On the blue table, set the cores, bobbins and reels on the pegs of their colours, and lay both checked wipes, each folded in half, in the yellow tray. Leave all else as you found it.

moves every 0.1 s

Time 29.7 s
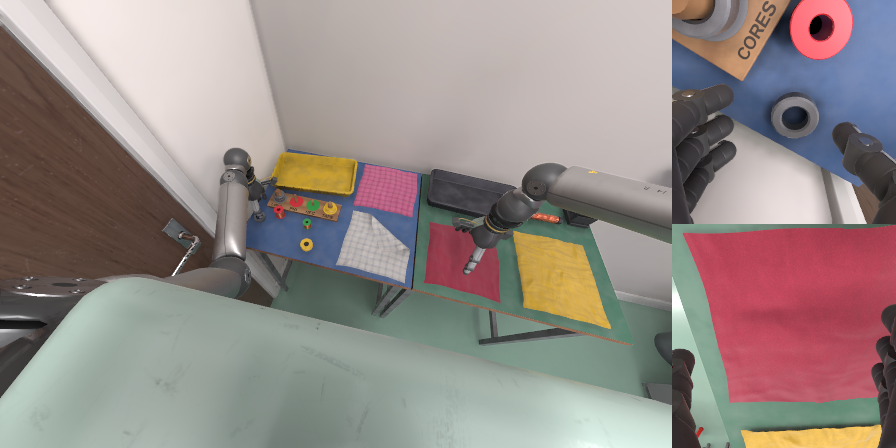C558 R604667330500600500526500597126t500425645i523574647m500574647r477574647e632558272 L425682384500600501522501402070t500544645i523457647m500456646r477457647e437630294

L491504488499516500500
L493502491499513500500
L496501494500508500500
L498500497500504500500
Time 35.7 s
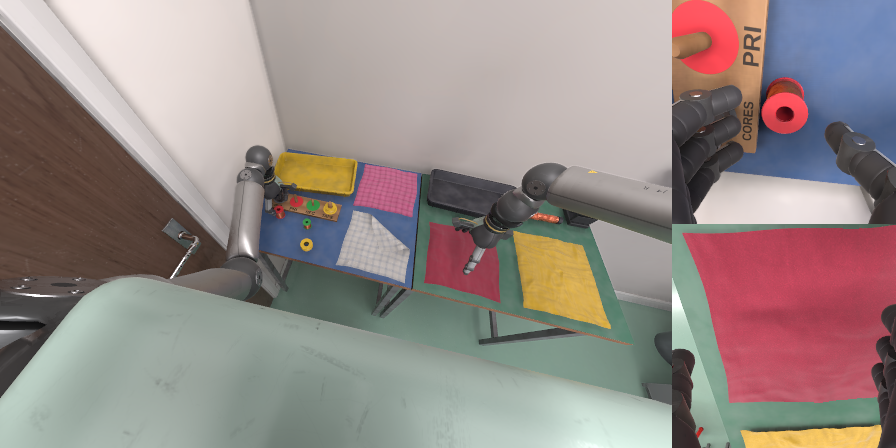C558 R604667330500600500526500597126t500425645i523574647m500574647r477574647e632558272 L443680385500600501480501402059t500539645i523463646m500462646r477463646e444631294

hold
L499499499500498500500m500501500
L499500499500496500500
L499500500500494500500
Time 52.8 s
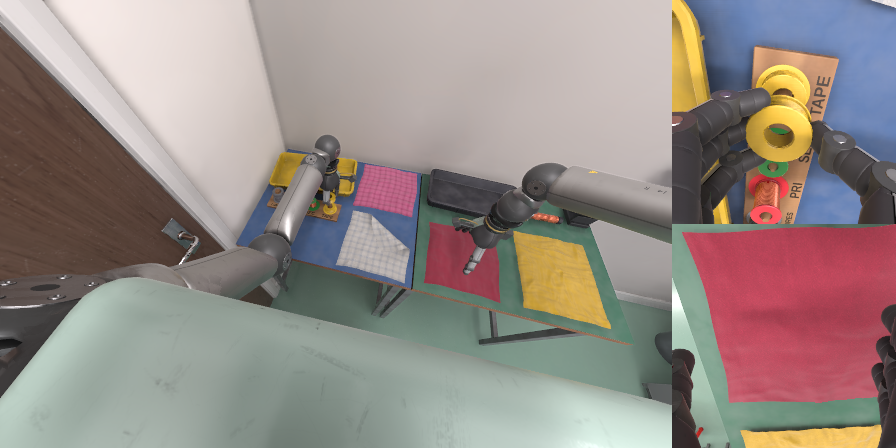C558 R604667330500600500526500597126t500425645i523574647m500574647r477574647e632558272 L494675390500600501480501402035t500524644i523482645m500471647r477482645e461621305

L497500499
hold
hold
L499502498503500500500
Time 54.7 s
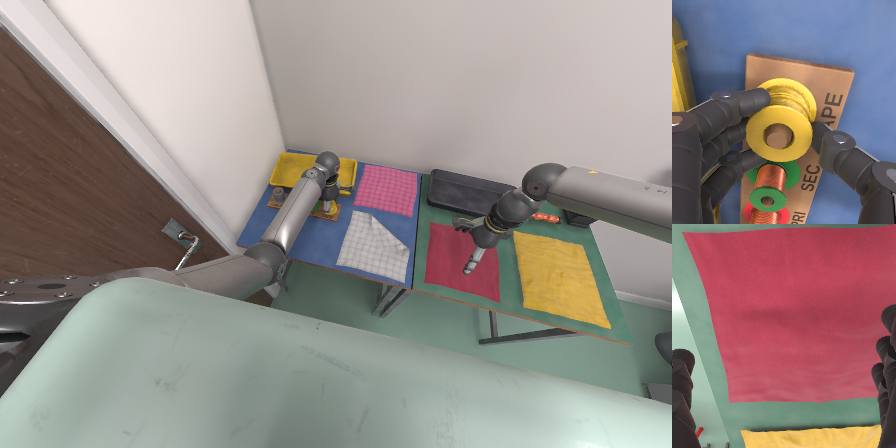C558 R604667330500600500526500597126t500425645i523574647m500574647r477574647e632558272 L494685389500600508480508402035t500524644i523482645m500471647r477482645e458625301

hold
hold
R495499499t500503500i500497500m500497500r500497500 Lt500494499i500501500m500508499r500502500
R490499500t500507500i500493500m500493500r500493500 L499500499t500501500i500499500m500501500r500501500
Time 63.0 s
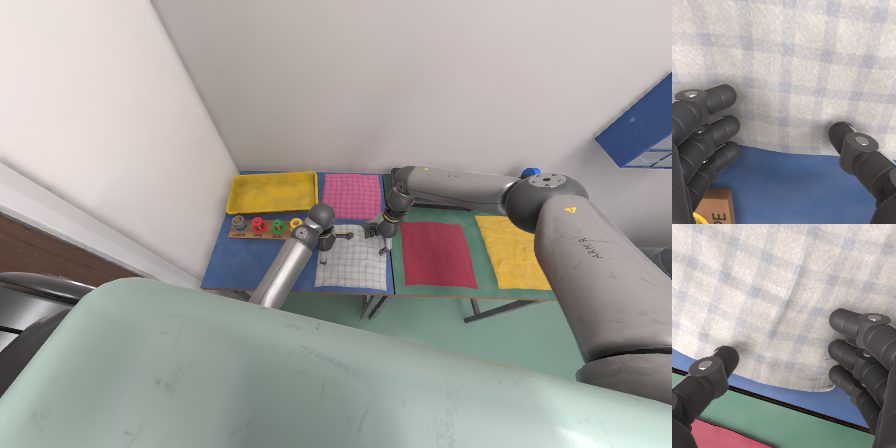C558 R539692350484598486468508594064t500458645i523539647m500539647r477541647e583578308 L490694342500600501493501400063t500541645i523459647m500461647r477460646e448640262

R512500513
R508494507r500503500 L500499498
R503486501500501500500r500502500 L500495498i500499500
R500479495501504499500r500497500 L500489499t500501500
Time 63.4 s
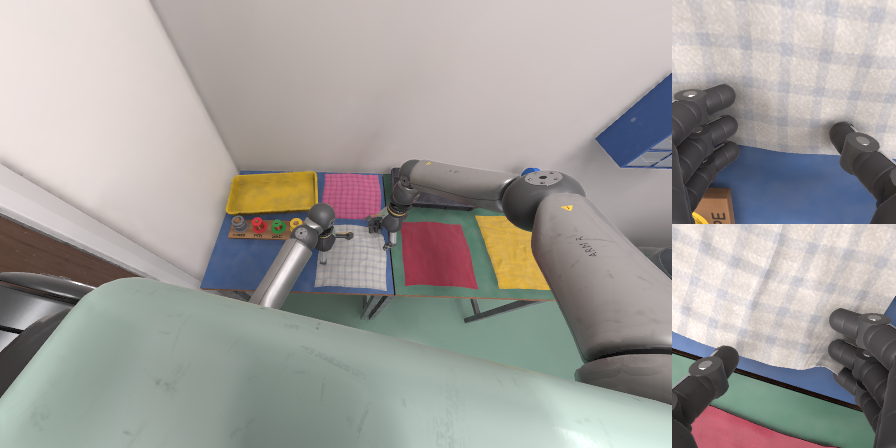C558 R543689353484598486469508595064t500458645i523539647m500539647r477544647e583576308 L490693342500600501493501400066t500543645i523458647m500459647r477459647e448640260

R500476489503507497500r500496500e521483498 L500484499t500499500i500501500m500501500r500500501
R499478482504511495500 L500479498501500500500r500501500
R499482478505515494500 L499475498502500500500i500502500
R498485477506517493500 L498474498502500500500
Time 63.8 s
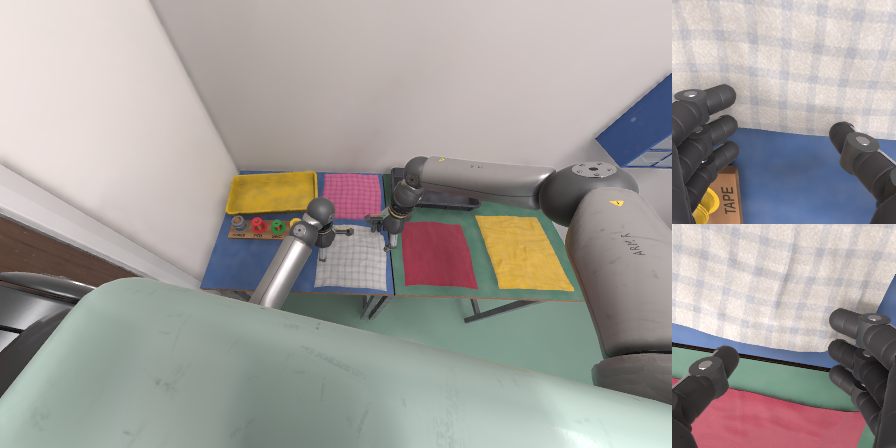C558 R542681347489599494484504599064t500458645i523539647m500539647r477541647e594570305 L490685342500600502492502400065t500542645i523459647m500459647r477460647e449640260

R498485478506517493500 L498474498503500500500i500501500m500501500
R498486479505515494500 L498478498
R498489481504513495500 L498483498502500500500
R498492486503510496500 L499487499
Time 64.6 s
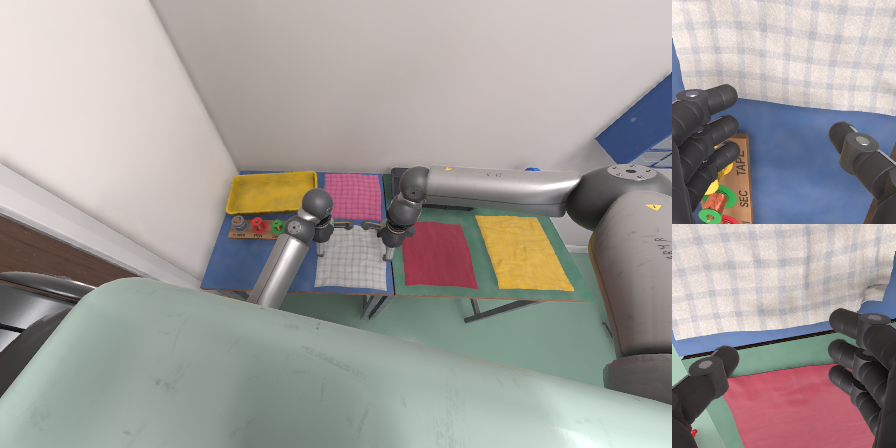C558 R542673336501600506512494599064t500458645i523539647m500539647r477541647e600568303 L489673341501600507493507401064t500542645i523460647m500460647r477460647e449640259

hold
hold
hold
R500506499499501500500 L500507499499501500500
R500515499498501500500e493507502 L500516500498501500500
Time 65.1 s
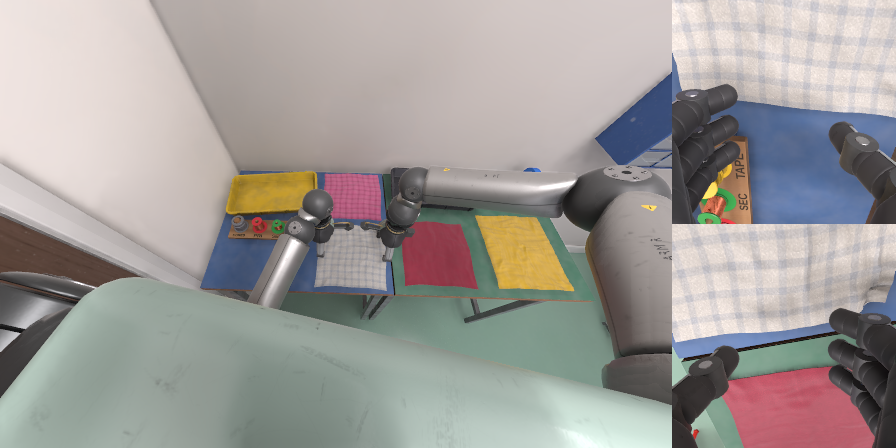C558 R542676336501600505513495599064t500458645i523539647m500539647r477541647e599569303 L489675341501600506492506401064t500542645i523460647m500460647r477460647e449640260

R500528499497500500500e488514503 L500528500497500500500
R500535500496500500500e486520502 L499536500496500500500
R500535499e488521500 L499535500
R500527500499500500500e491516499 L500527500499500500500
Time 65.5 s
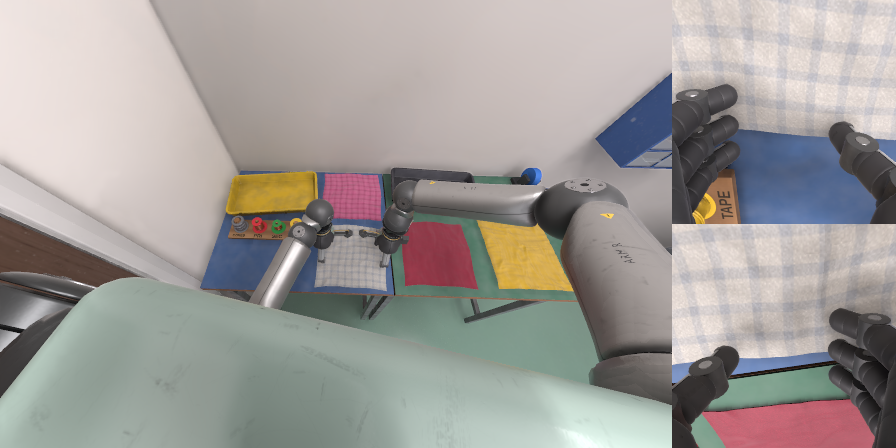C558 R542690336501600500513500599064t500458645i523539647m500539647r477541647e594577303 L489689341500600501492501400064t500542645i523460647m500460647r477460647e449640260

R500519499e493512499 L500519498
R500513499e495508499 L499513498
R500506499
R500504498 L499503499
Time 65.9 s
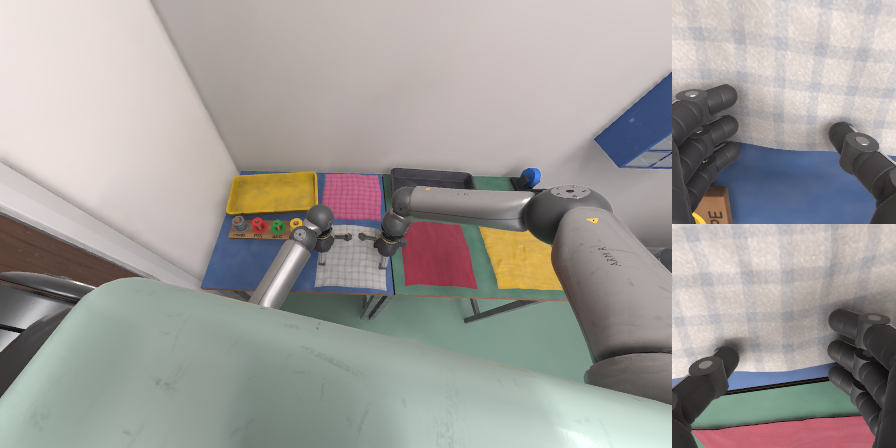C558 R542694337501600501513499599063t500458645i523539646m500539646r477541647e592580304 L489694342501600501492501400064t500542645i523460647m500459647r477460647e448640261

Ri500502500
Rm500502500
Rt500502500i500499500m500499500r500498500 Lt500498500i500502500m500502500r500502500
R500502499t500505500i500495500m500495500r500495500 L499502499t500495500i500505500m500505500r500505500
R501501499t500509500i500491500m500491500r500491500 Lt500491500i500509500m500509500r500509500
Rt500512500i500488500m500488500r500488500 Lt500488500i500512500m500512500r500511500
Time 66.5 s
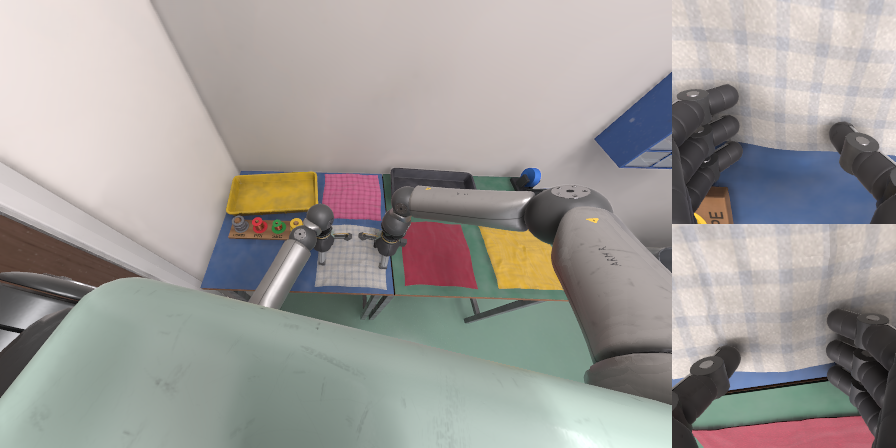C558 R542694337501600501513499599059t500460645i523537646m500537646r477538647e592580304 L489694342501600501492501400063t500542645i523461647m500461647r477463647e448640261

Rt500512500i500488500m500488500r500488500 Lt500499500i500512500m500512500r500512500
Rt500512500i500488500m500488500r500488500 Lt500502500i500512500m500512500r500512500
Rt500512500i500488500m500488500r500488500 Li500512500m500512500r500512500
R500502497t500513500i500488500m500488500r500488500 Li500513500m500513500r500512500
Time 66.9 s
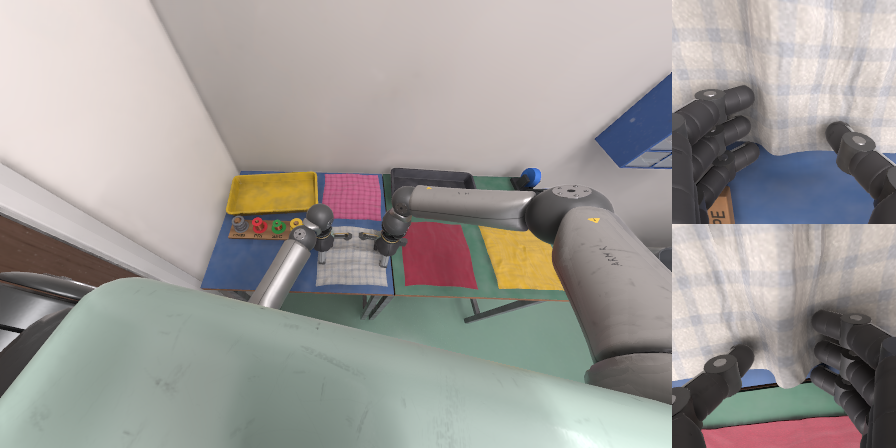C558 R542694337501600501513499599040t500471645i523527647m500529647r477525647e593580303 L489694342501600502492502400053t500540645i523472647m500469647r477477647e448640260

Rt500513500i500488500m500501500r500494500 L499503497i500513500m500500499r500505500
Rt500506500i500499500r500494500 Lt500499500i500502499m500502499
Rt500506499i500500499 Lt500488498i500507497m500506498r500504498
Rt500509496i500491497m500491498r500494498 Lt500477495i500512495m500512497r500509496
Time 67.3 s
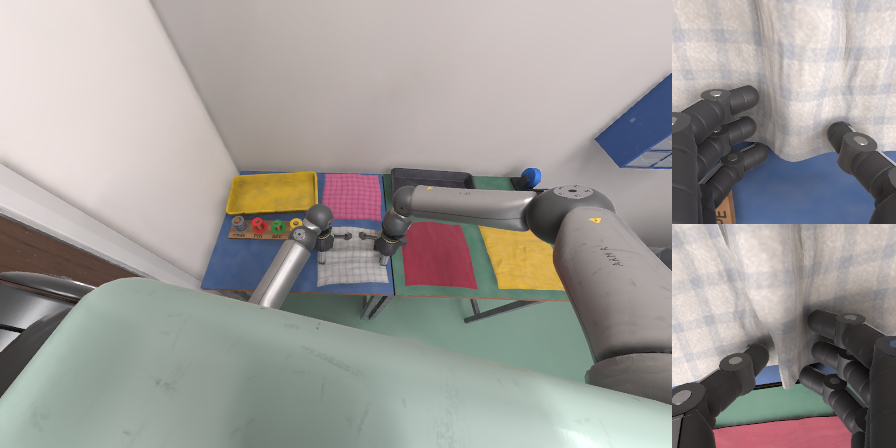C558 R542694337500600501513499599030t500480645i523526647m500528647r477517647e593580303 L489694342501600502492502400049t500540645i523474647m500473646r477483647e448640260

Rt500518492i500485496m500484497r500490496 Lt500470492i500518495m500515496r500513495
Rt500524487i500480494m500480495r500487494 Lt500473493i500515496m500513497r500512496
R500502497499500500500t500520490i500485496m500484496 Lt500480494i500512498m500511498r500510498
Rt500511495r500493498 Lt500487496i500510498m500511498r500510498
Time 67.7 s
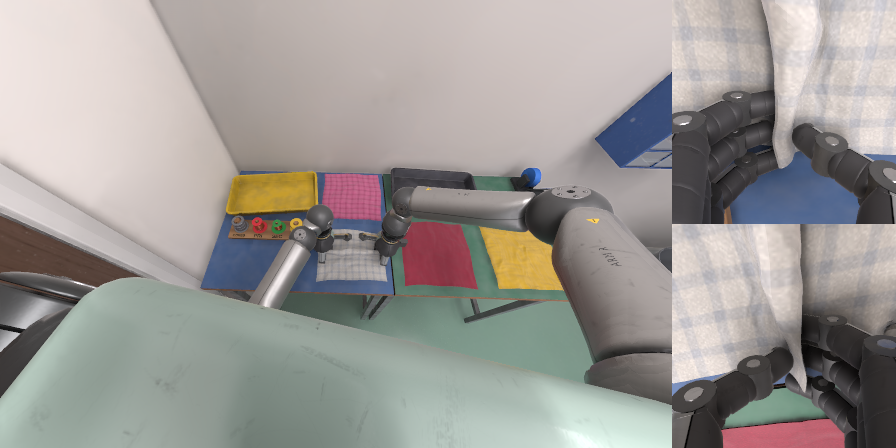C558 R542695336500600500513500599000t500498637i523510643m500515644r477505642e593580303 L489695341500600501492501400008t500513639i523491643m500487643r477496642e448640260

Rt500503500i500497500m500494499r500498501 Lt500491498i500509499m500510499r500509499
Rt500500502i500500501m500495500r500501502 Lt500493499i500508499m500509499r500508499
Rt500497503i500502502m500496501r500503503 Lr500506500
Rt500495504i500502502m500497501r500504503 L499500499t500498501i500505500m500508499r500503501
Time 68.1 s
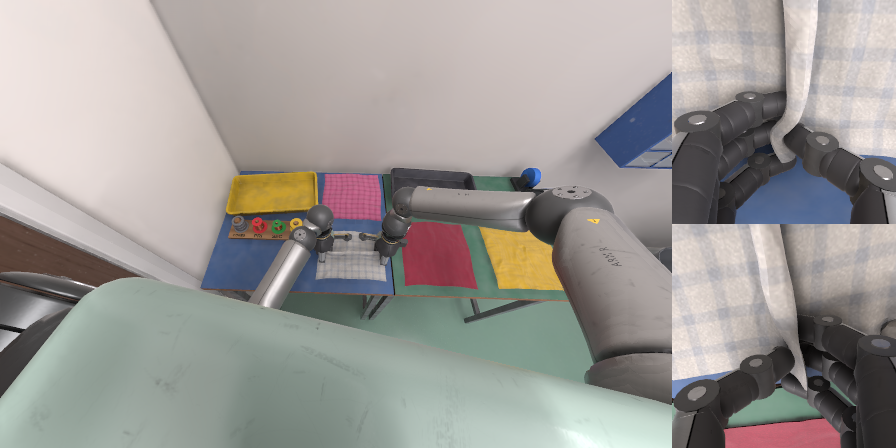C558 R542694337500600500513500599000t500498639i523509644m500515645r477504643e593580303 L489694342500600501492501400000t500509639i523497643m500491644r477504642e448640260

Rt500494504i500502502m500498501 Lt500501502i500503501m500506500r500500502
Rt500495503 Lt500503502i500501501m500505500r500498502
Rt500496503i500501501 Lt500504502i500500501m500504500r500498502
Rt500497502m500500501r500501501 Lt500504502m500503500r500498502
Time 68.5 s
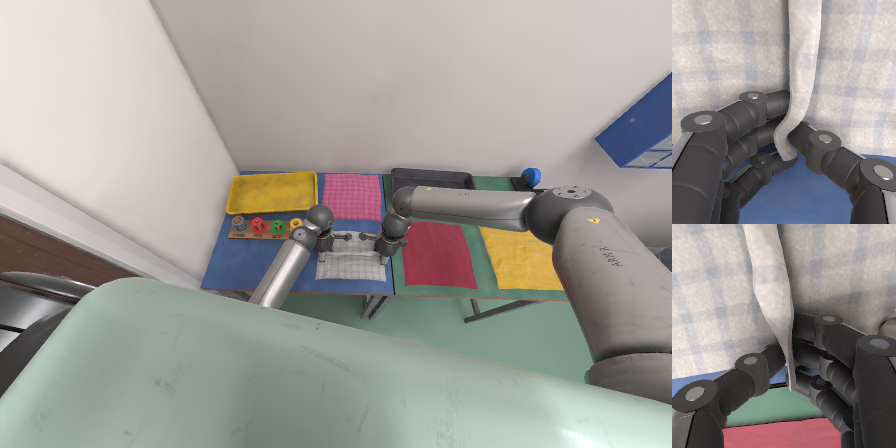C558 R542694337500600500513499599004t500492643i523511645m500514646r477507646e593580303 L489694342500600501492501400002t500513642i523498645m500493646r477504644e447640260

Rt500497502 Lt500505502i500499501m500502500r500498502
Lt500504502r500498502
Lt500504502
Li500499501m500501501r500499501
hold
Rt500499501m500499501 Lt500501500i500500501m500502500
R499502497t500502499i500498500m500497500r500498499 L500503497499500501500t500497499i500503499m500504499r500502499
R498503497499499500500t500506497i500496499m500495499r500496498 Lt500493498i500505498m500506498r500504498
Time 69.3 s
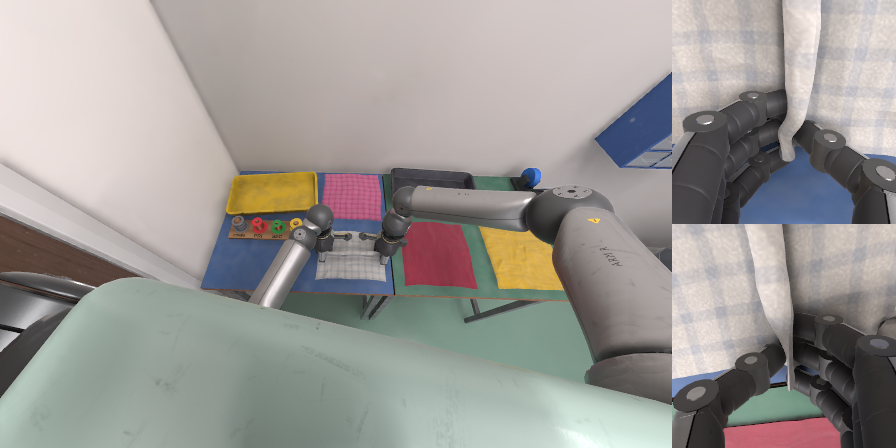C558 R542694337500600500513499599004t500492643i523511646m500514646r477507646e593580303 L489694342500600501492501400005t500516643i523497646m500493646r477501646e448640260

Rt500507497m500494499r500495498 Lt500493498
R498502496m500495499 Lt500494498
R498502496499500501500 Li500503499m500506498
Ri500498499m500494499 L500502496
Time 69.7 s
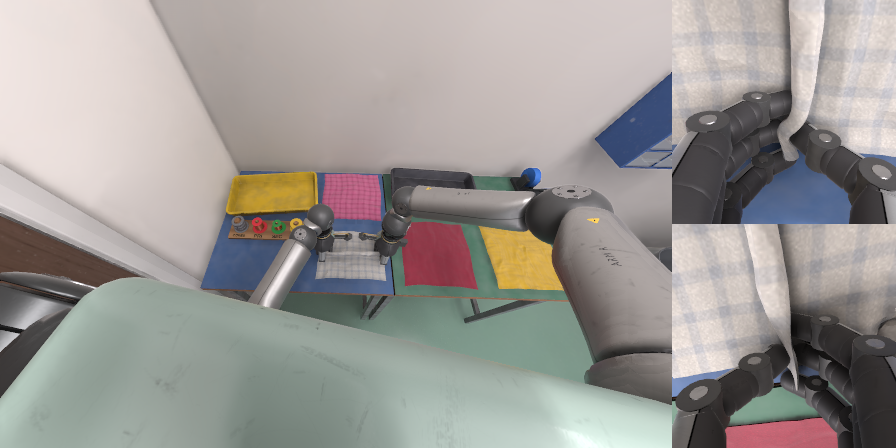C558 R542694337500600500513500599001t500495642i523508645m500514646r477503644e593580303 L489694342500600501492501400001t500512643i523500645m500493646r477504645e447640261

R498501497
R498499497 L499499497
R498494497 L499494498t500496499
R499486497i500498500 L500486499
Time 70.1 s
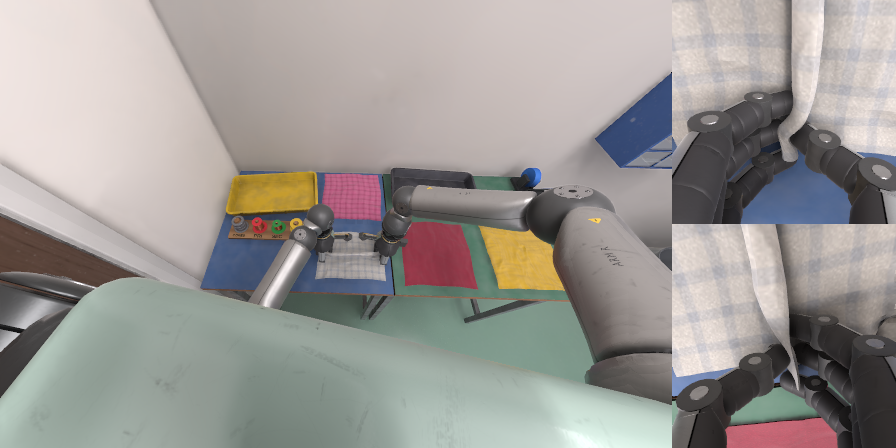C558 R542693336500600499513501599000t500495642i523507645m500513646r477503644e593580303 L489693341500600501492501400000t500512642i523501645m500494646r477505645e447640260

R500476497r500499500 L500476500500501500500m500506498
R501467497501501499500m500494498 L500468502502503499500i500502499
R500460498503503499500t500505498e510475502 L501461505503504499500
R501458501504505499500 L503459511504505499500t500495498
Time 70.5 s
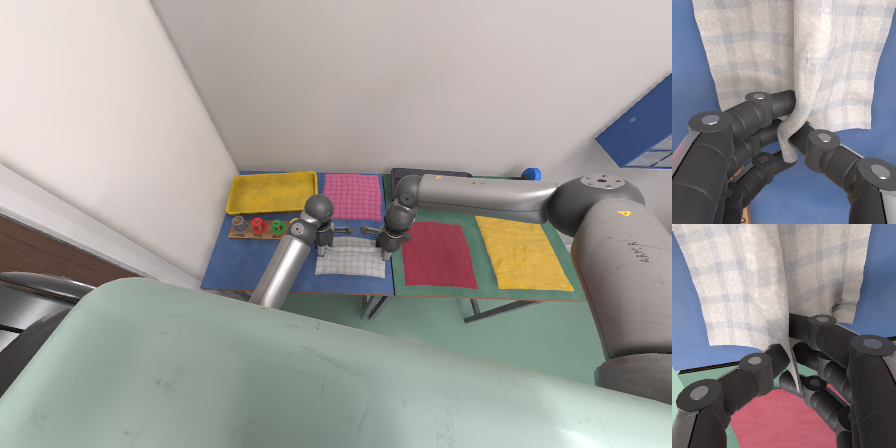C558 R542680335500600502515498599000t500495642i523506645m500513647r477502644e597572303 L489680342501600503488503401000t500512643i523501645m500494646r477505645e450640260

R505463512504506499500 L507464525504507499500
R509471525504506498500m500493498r500499500 L511472538504507499500
R513480535504505498500i500498499 L514481547504507499500
R513486539504505499500 L515487550504507499500
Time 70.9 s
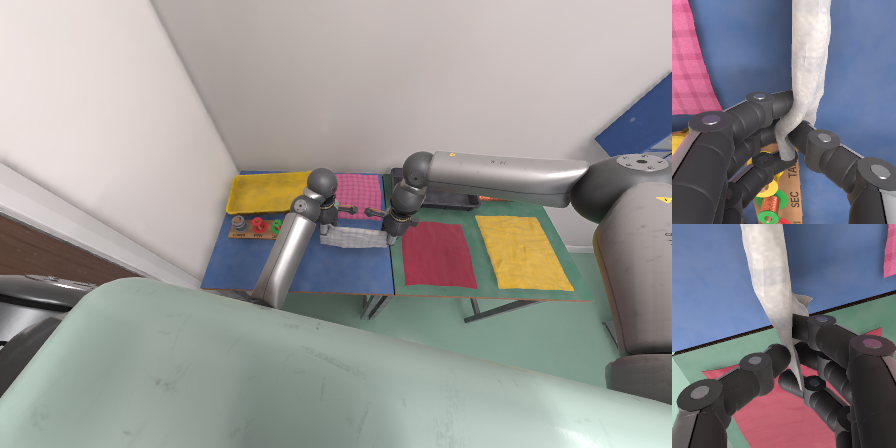C558 R546667345503600508523492597000t500495643i523506645m500513647r477501644e599565304 L494668357503600509478509403000t500512643i523501645m500494646r477505645e456637274

R514487541505505499500e493491505 L516488552505506499500
R513488540505505498500e488491507 L516488551505506499500
R513488539505505498500i500499500e487494507 L516488551505506498500
R513488539505506499500e487496507 L516487551505506498500
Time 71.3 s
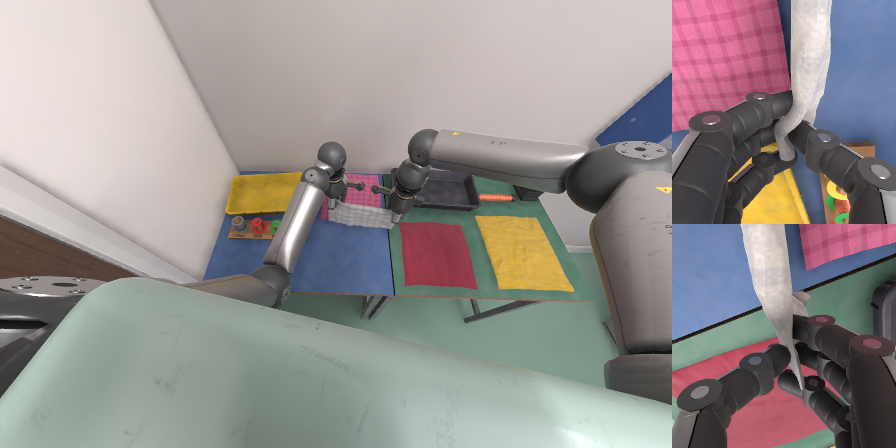C558 R552663363506599514530485594000t500495643i523506645m500513647r477501644e595561306 L501663380505599514470515406000t500512643i523501645m500494646r477505645e462629291

R513488540505506499500e484497508 L516488551505506498500
R512488539505506499500e481496509 L516488550505506499500
R510489534504505499500e480499509 L514489544505506499500
R509491528504505499500e482500507 L511490536504505499500
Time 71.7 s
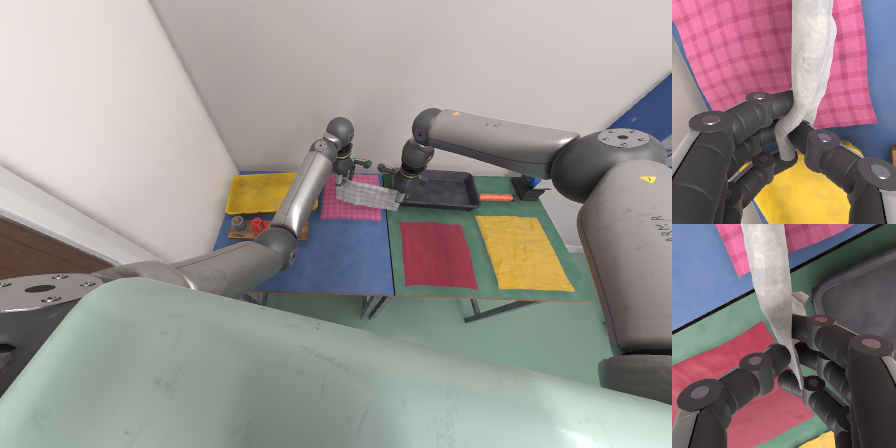C558 R557658379509598519538479590000t500495643i523506645m500513647r477501644e589559308 L508658401508598520461521410000t500512643i523501645m500494646r477505645e466617308

R506493519503503499500e485502506 L507493525503503499500
R504495511502502499500e488501504 L504495515503502499500
R502498504 L501499505
hold
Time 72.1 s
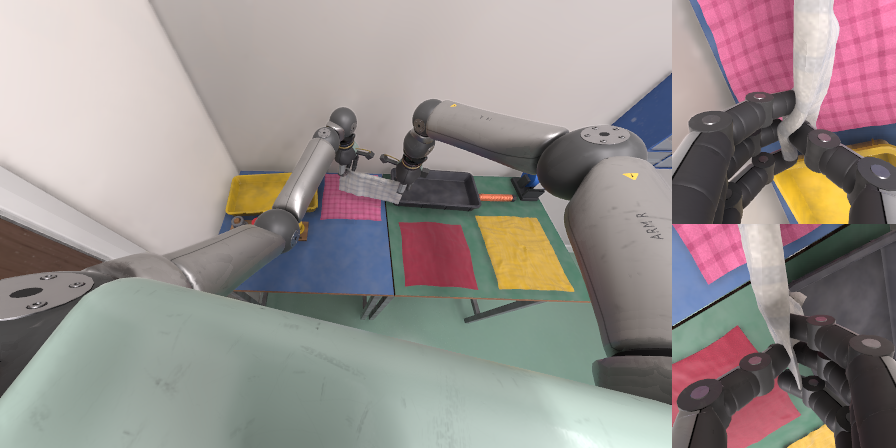C558 R559656386510597521541476588000t500495643i523506645m500513647r477501644e585559310 L511656409510597522458524412000t500512643i523501645m500494646r477505645e467611314

L499499498
hold
hold
hold
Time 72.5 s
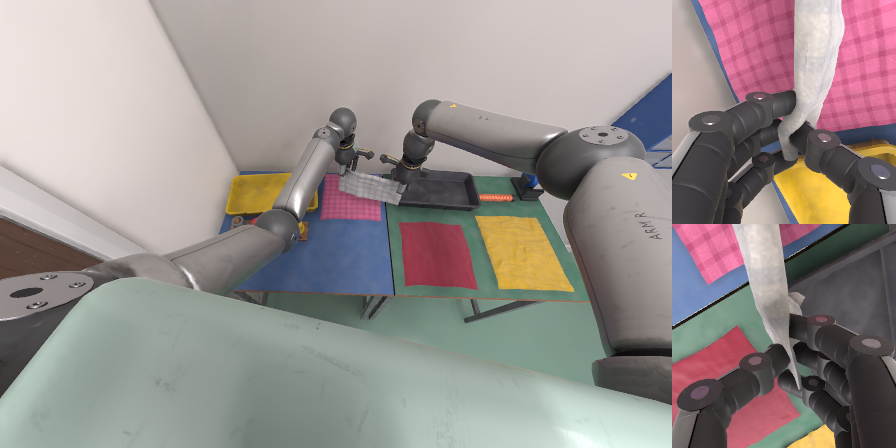C558 R559656386510597522541476588000t500495643i523506645m500513647r477501644e585559310 L511656409510597523459525412000t500512643i523501645m500494646r477505645e467611314

hold
hold
hold
hold
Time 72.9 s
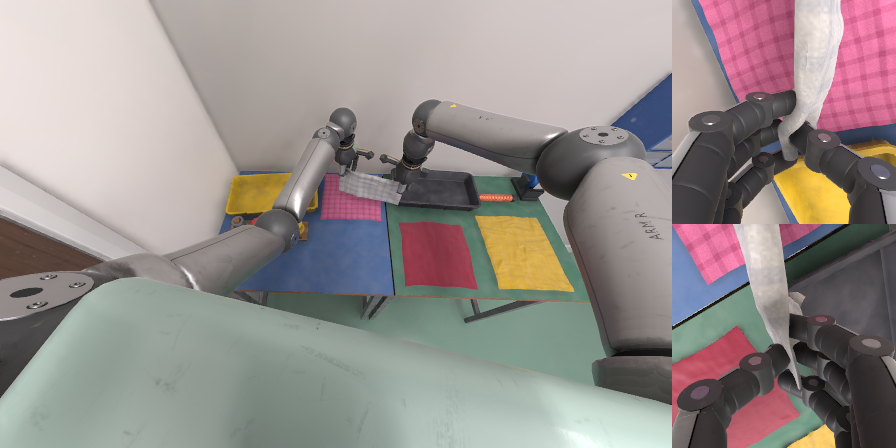C558 R559656386510597522541476588000t500495643i523506645m500513647r477501644e585559310 L511656409510597523459525412000t500512643i523501645m500494646r477505645e467611314

hold
B502501505
B507503517
B513506532
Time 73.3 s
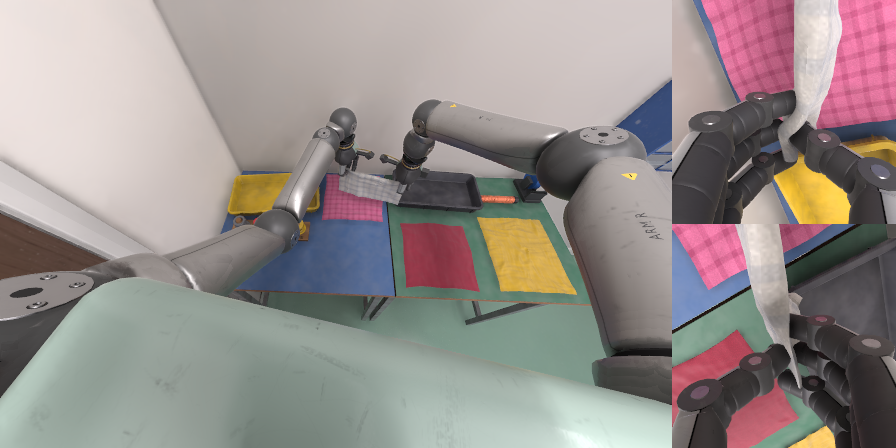C558 R559656386510597522541476588000t500495643i523506645m500513647r477501644e584559311 L511656409510597523459525412000t500512643i523501645m500494646r477505645e466611315

B519509546
B523511556
B527514566
B528515571
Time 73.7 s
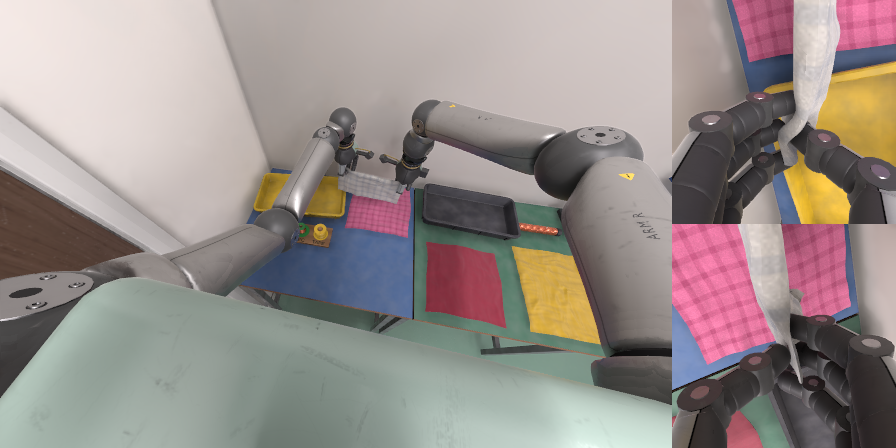C558 R559657386510597521541476588000t500495643i523506645m500513647r477501644e584559310 L510656409510597523459525412000t500512643i523501645m500494646r477505645e466611314

B528515572
B528515572
B527514567
B523511557
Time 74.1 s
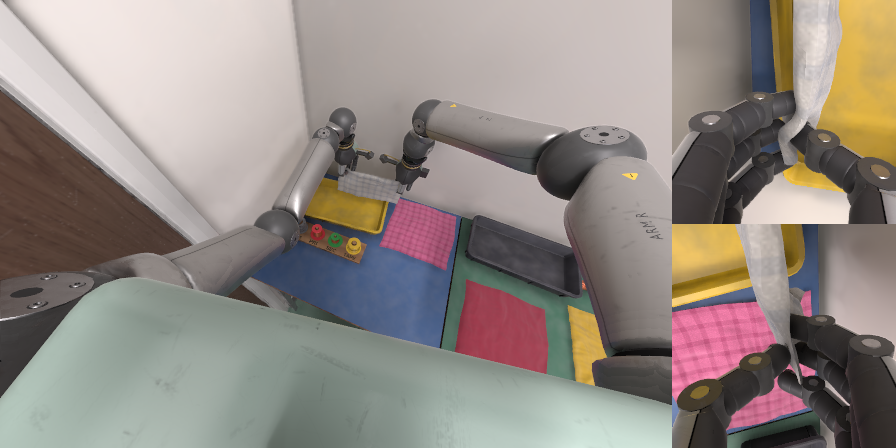C558 R559656386510597521541476588000t500495643i523506645m500513647r477501644e585559309 L511656408510597523459525412000t500512643i523501645m500494646r477505645e467611313

B518509546
B513507534
B507504519
hold
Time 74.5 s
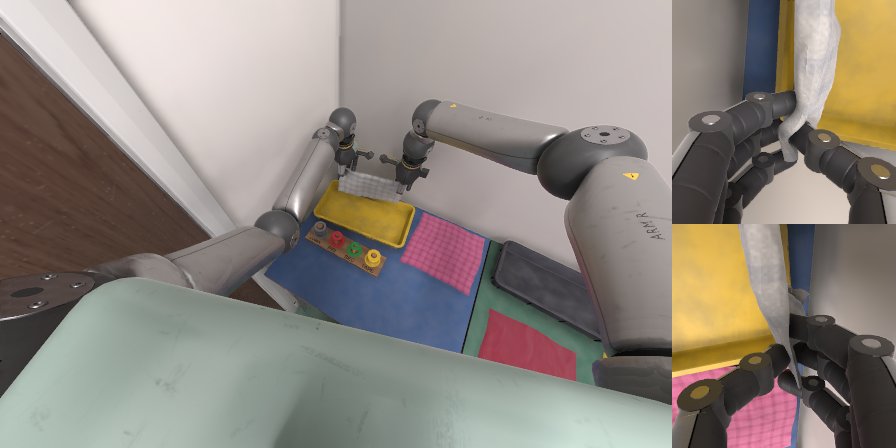C558 R559656385511597521541476588000t500495643i523506645m500513647r477501644e586559309 L511656408510597522459525412000t500512643i523501645m500494646r477505645e467612312

hold
hold
hold
hold
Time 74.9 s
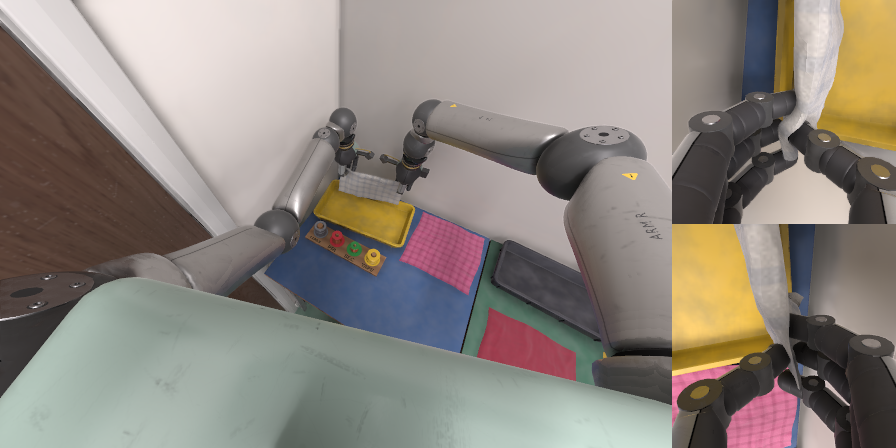C558 R559656386510597522541476588000t500495643i523506645m500513647r477501644e584559310 L511656409510597523459525412000t500512643i523501645m500494646r477505645e466611314

hold
hold
hold
hold
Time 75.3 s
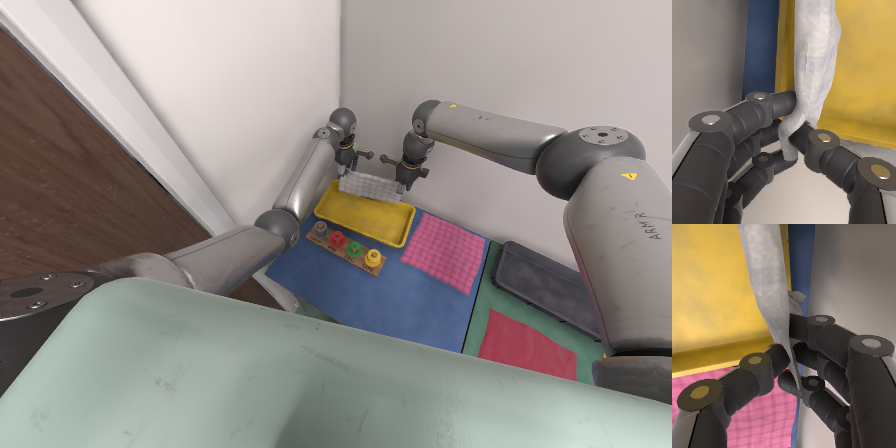C558 R559656386510597521541476588000t500495643i523506645m500513647r477501644e585559310 L511656409510597523459525412000t500512643i523501645m500494646r477505645e467611314

hold
hold
hold
hold
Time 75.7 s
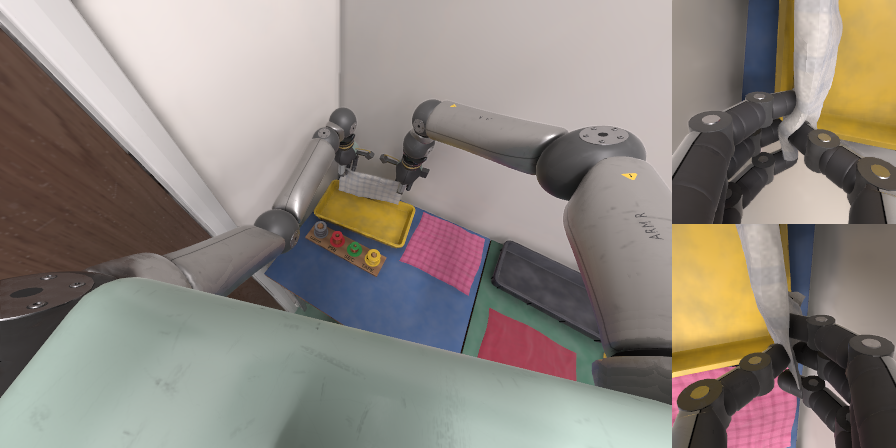C558 R559656386510597522541476588000t500495643i523506645m500513647r477501644e585559310 L511656409510597523459525412000t500512643i523501645m500494646r477505645e467611314

hold
hold
hold
hold
R500505499 L500505499
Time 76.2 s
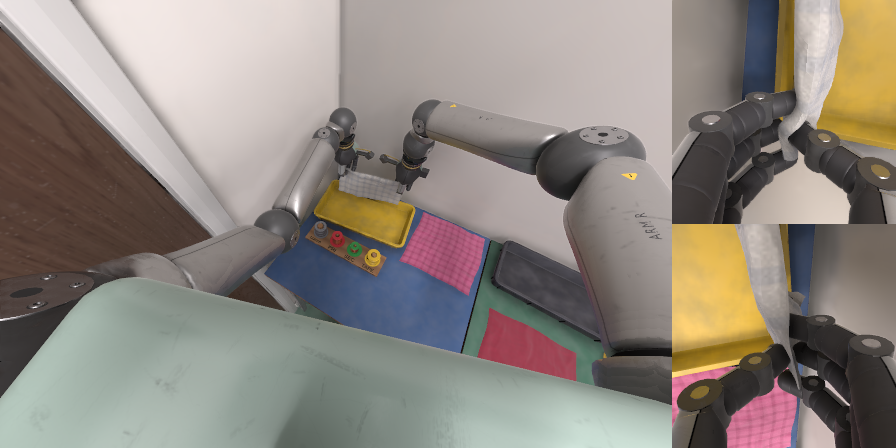C558 R559656386510597522541476588000t500495643i523506645m500513647r477501644e585559310 L511656409510597523459525412000t500512643i523501645m500494646r477505645e467611314

R501513500499500501500 L500512500499500500500
R501523501498500501500 L500523501498500501500
R501531501497501501500 L500530502497500501500
R498532494497500501500 L497532494497500501500
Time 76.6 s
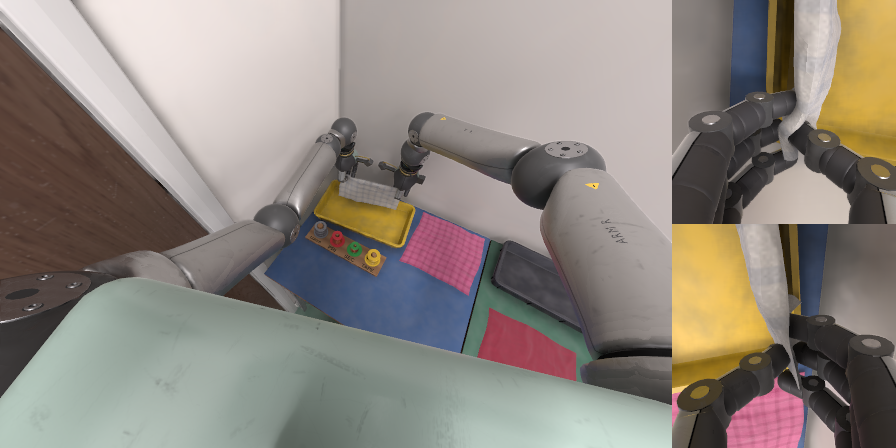C558 R559668386509598518542480589000t500495643i523506645m500513647r477501644e580565311 L511668409509598519458521411000t500512643i523501645m500494646r477505645e467609316

R494530485498500502500 L493529485497500501500
R491526478498500502500 L490525478497500501500
R490524474497500501500 L490522475498500501500
R489522475497500501500e498512497 L489522475498500502500
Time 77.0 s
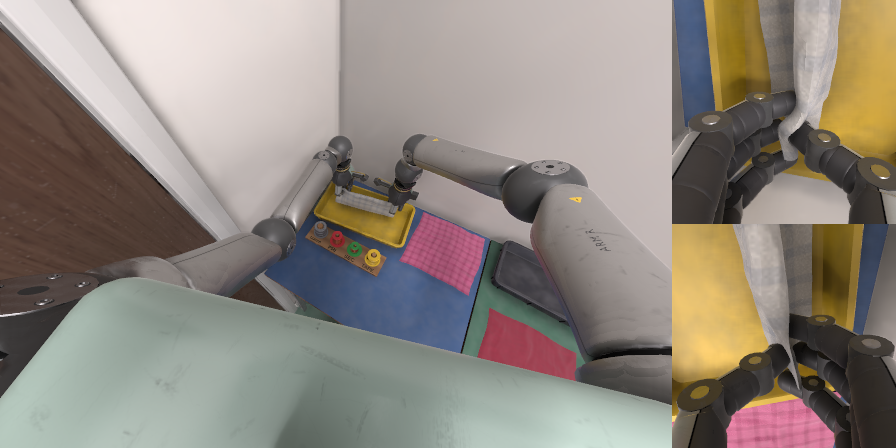C558 R555679378507599514542485590000t500495643i523506645m500513647r477501644e580573309 L507679401507599515458517411000t500512643i523501645m500494646r477505645e464615311

R489523475497500501500e499512496 L488524475497500502500
R490523476497500501500e498513497 L489523477497500501500
R490523477497500502500 L490522477497500501500
R492516482 L492516481498500501500
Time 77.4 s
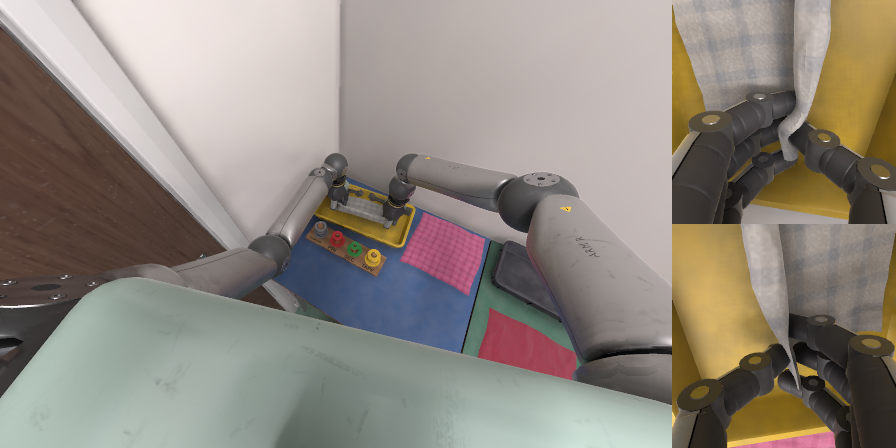C558 R551689368504599510542489590000t500495643i523506645m500513647r477501644e581578308 L503689391505599511458512410000t500512643i523501645m500494646r477505645e461622304

R495510487499500501500 L495510487498501501500
R498505493 L497504493
R499501497
Lm500507498
hold
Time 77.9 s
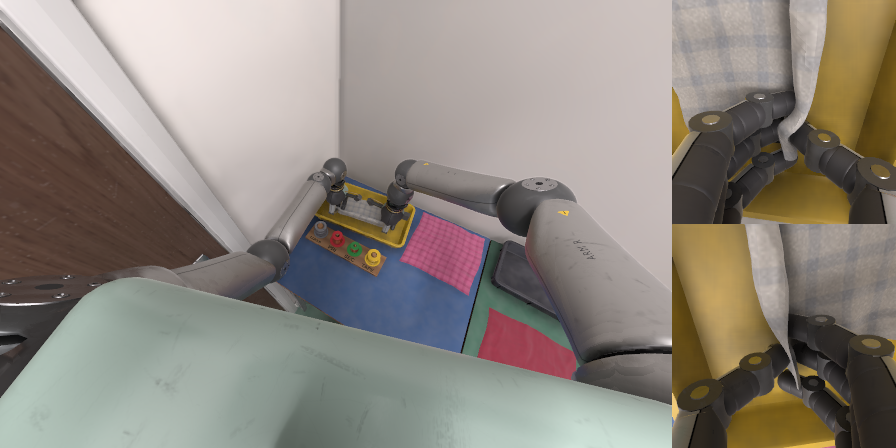C558 R550692366504600509542490590000t500495643i523506645m500513647r477501644e581580307 L502691389504599510457511410000t500512643i523501645m500494646r477505645e460624302

Lt500496499m500506498
Rt500495500i500507501m500501499r500509502 Lt500504500i500491502m500496500r500490502
R500498498t500477503i500522502m500516500r500523503 Lt500518502i500475503m500479501r500473503
Rt500466503i500529502m500526500r500535503 Lt500528502i500463502m500472500r500461502
R500497499t500470502i500523501r500528501 L500497499t500526502i500470501m500476500r500468501
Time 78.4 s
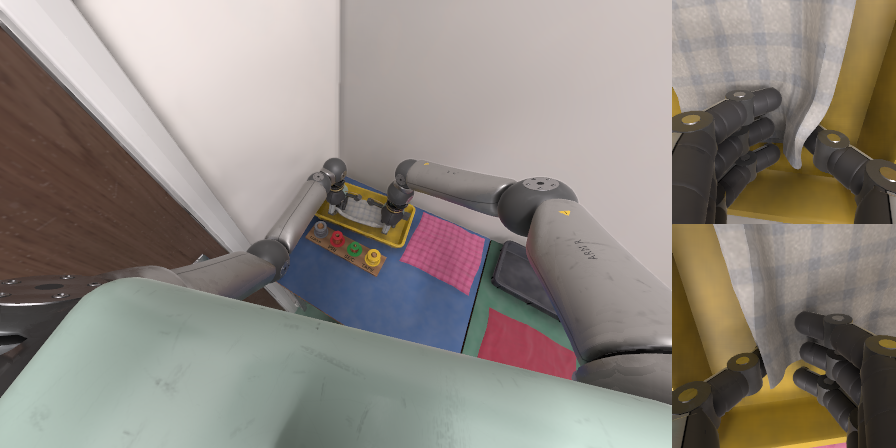C558 R550691366504600509542490590025t500481645i523522647m500524647r477519647e582580307 L502691389504599510457510410025t500524644i523483647m500480647r477485647e460624302

R500491500t500477500i500518500m500516500r500520500 L500490500m500481500
R501483501i500510499r500511499 L501482501500499500500i500488499m500488499r500487499
R501476502500498500500 L501472501500497500500i500493499
R501473502499494500500 L502463500500494500500
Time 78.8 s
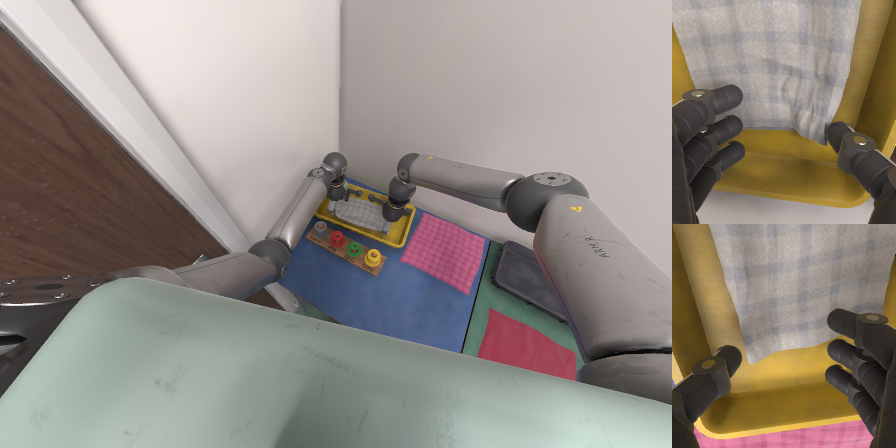C558 R550685367504599509541490591062t500459645i523539647m500539647r477539647e584576307 L502684390504599510459511409061t500540645i523462647m500462647r477462647e461623302

R501477500499488500500t500499500 L500462493499489500500m500498500
R500479499499483500500 L499464484499484500500
R500481498498481500500e501483503 L498478467498481500500
R501481499498481500500e500483503 L498491454498481501500
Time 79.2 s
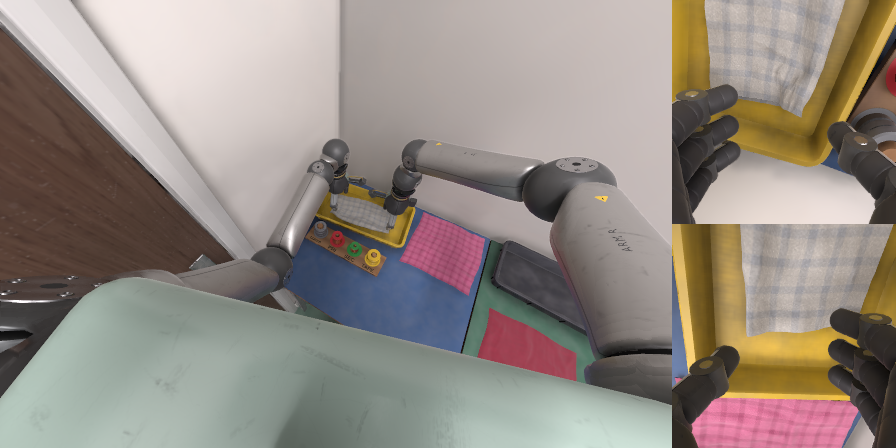C558 R551676367502600508520492598064t500458645i523540646m500540647r477540647e587569308 L502670383503600509480509403063t500541645i523460646m500460647r477460646e462627296

R501484497499482500500e502486502 L497499449498482501500
R502488494499484500500 L497500452499483500500
R501493494499488500500 L498500464499487500500
R502497495499492500500 L499500477499492501500
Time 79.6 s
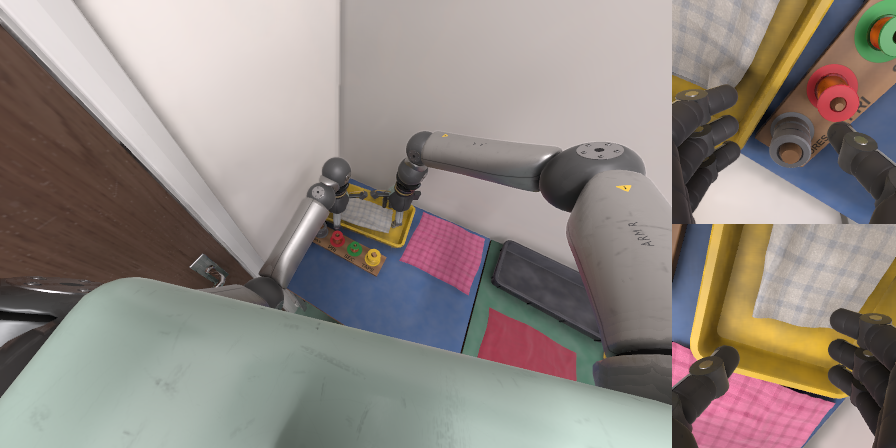C558 R551671366500600506496494600064t500458645i523540646m500540647r477540647e589564309 L501670364500600508503508400063t500541645i523460646m500460647r477460646e457634283

L499500488499496501500
R500500498500499500500 L500500496499499500500
hold
hold
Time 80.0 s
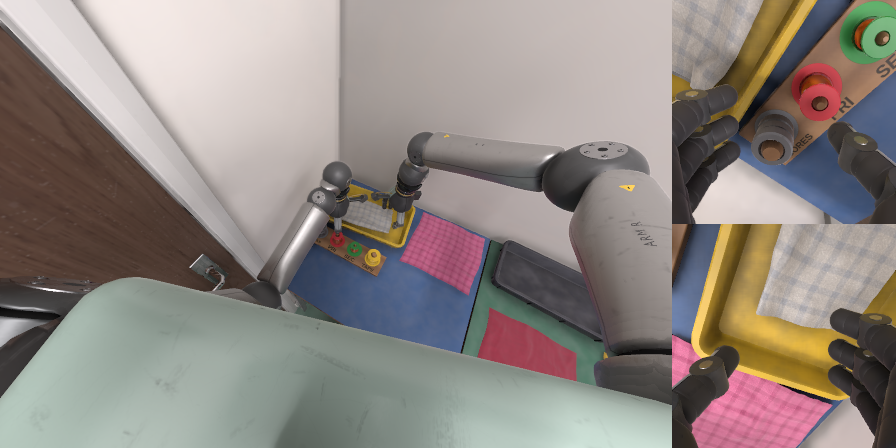C558 R551671365500600506493494600064t500458645i523540646m500540647r477540647e590563308 L501670361500600507507507400063t500541645i523460646m500460647r477460646e456635281

hold
B502501493
R500499499 B505503482
B508505468
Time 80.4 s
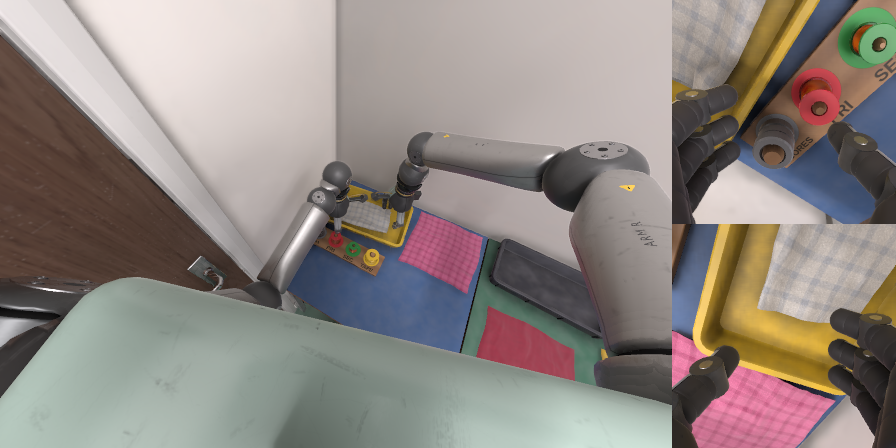C558 R552671366500600506493494600064t500458645i523540646m500540647r477540647e590563309 L501670361500600507507507400063t500541645i523460646m500460647r477460646e456635282

B512507456
B515509445
B517510436
B518511430
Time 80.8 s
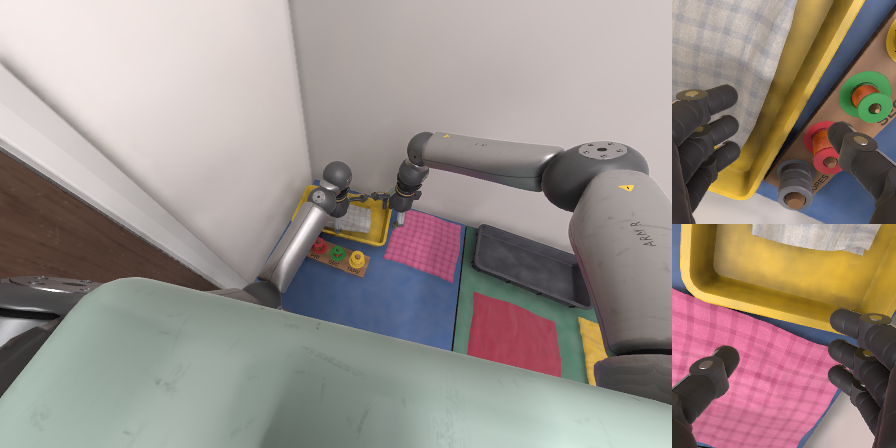C558 R552671365500600506493494600064t500458645i523540646m500540647r477540647e590563308 L501670361500600507507507400063t500541645i523460646m500460647r477460646e456635281

B520511425
B520511425
B520511425
B519511427
